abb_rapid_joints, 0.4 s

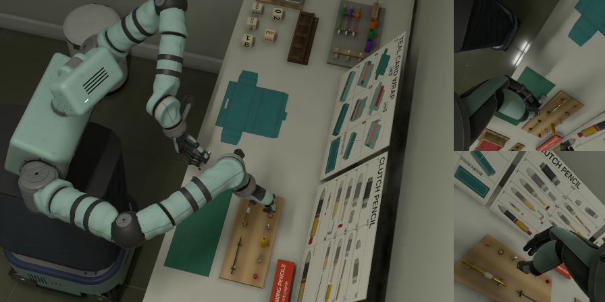R joints 118 49 -78 74 -128 88 -142, 707 -92 129, -6 12 -99, 99 -12 -7, 22, tips 12 22 104, 18 56 106, 3 56 105. L joints 153 51 -109 122 106 -58 -66, 521 2 142, 90 -21 -38, 41 11 91, 10, tips 12 -27 105, 18 -50 105, 3 -50 106. Torso joints 93. Base. Camera 794 -969 1777, -11 52 -84, 97 24 2
T_ROB_R: MoveAbsJ [118.5,48.9,-78.1,74.3,-128.0,87.8,-141.8], vmax, fine, tool0;
T_ROB_R: g_MoveTo 21.6;
T_ROB_R: Set_thumb [12.4,22.2,104.5];
T_ROB_R: Set_index [17.9,56.3,105.5];
T_ROB_R: Set_middle [3.1,56.5,105.3];
T_ROB_L: MoveAbsJ [153.5,50.5,-108.8,121.8,106.3,-58.2,-65.7], vmax, fine, tool0;
T_ROB_L: g_MoveTo 9.9;
T_ROB_L: Set_thumb [11.8,-27.3,104.9];
T_ROB_L: Set_index [17.9,-49.9,104.8];
T_ROB_L: Set_middle [3.0,-49.7,105.5];
Set_torso [92.8];
Set_base [0.0,0.0,0.0];

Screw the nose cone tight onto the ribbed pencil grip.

T_ROB_R: MoveAbsJ [114.8,45.7,-80.7,70.3,-131.5,79.9,-147.2], vmax, fine, tool0;
T_ROB_R: g_MoveTo 21.8;
T_ROB_R: Set_thumb [12.5,22.0,104.5];
T_ROB_R: Set_index [17.8,56.4,105.5];
T_ROB_R: Set_middle [3.1,55.7,104.5];
T_ROB_L: MoveAbsJ [154.4,42.3,-108.7,121.6,108.1,-77.0,-76.3], vmax, fine, tool0;
T_ROB_L: g_MoveTo 0.0;
T_ROB_L: Set_thumb [13.6,-48.3,96.9];
T_ROB_L: Set_index [16.8,-38.2,100.1];
T_ROB_L: Set_middle [3.6,-39.9,101.4];
Set_base [-0.1,0.2,0.0];
